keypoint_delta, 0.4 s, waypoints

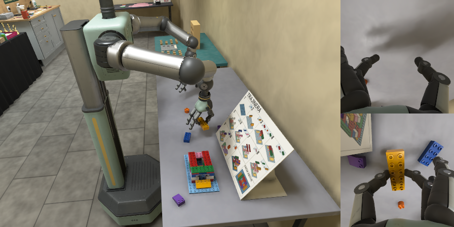R 135 730 965, -4 100 -1, -95 -4 -30, 25, tips 0 -23 144, 23 79 145, 0 20 145, -23 79 145. L 103 737 1390, 0 100 1, 89 0 46, 76, tips 0 48 145, 23 -102 129, 0 -46 146, -23 -101 131. Base. Camera 1558, -3 57 82, 100 6 0

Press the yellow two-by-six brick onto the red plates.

R485485425485500481512501524t500526488i500499500m500463480r500499500 L499501501497500497505500503t500500500i500501501m500500500r500497497 B501499500
